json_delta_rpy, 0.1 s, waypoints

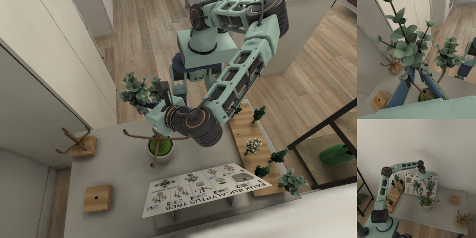R 408 -329 385, -69 -51 -51, -59 81 0, 11. Base. Camera 756 -263 843, -51 8 -86, 21 98 -3

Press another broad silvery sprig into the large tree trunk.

{"arm": {"position": {"x": 2.9, "y": -82.4, "z": -60.0}, "rotation": {"roll": 0.1, "pitch": -0.3, "yaw": -2.0}, "grip": 0.00}, "base": {"forward": -0.2, "left": 0.1, "turn_left": 0.0}}
